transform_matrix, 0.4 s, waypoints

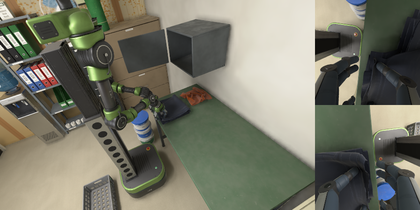R 350 -62 55, -6 0 -100, -100 3 6, 41, tips 0 -30 145, 12 28 147, -12 28 147. L 348 70 53, -6 0 -100, 100 5 -6, 40, tips 0 29 145, 12 -28 147, -12 -28 147. Base. Camera 133 -942 935, 18 76 -63, 91 -37 -18
right matrix: -0.033 -0.998 -0.057 0.350 -0.999 0.033 -0.003 -0.062 0.005 0.057 -0.998 0.055; gripper: 0.041; thumb: 0.000 -0.030 0.145; index: 0.012 0.028 0.147; middle: -0.012 0.028 0.147
left matrix: -0.049 0.997 -0.061 0.348 0.999 0.049 0.002 0.070 0.005 -0.061 -0.998 0.053; gripper: 0.040; thumb: 0.000 0.029 0.145; index: 0.012 -0.028 0.147; middle: -0.012 -0.028 0.147
base: 0.000 0.000 0.000

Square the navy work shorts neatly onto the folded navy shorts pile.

right matrix: -0.033 -0.999 -0.043 0.361 -0.999 0.033 -0.001 -0.062 0.002 0.043 -0.999 0.095; gripper: 0.039; thumb: 0.000 -0.027 0.146; middle: -0.012 0.029 0.147
left matrix: -0.049 0.998 -0.042 0.361 0.999 0.049 -0.002 0.070 0.000 -0.042 -0.999 0.095; gripper: 0.041; thumb: 0.000 0.030 0.145; index: 0.012 -0.029 0.146; middle: -0.012 -0.029 0.147
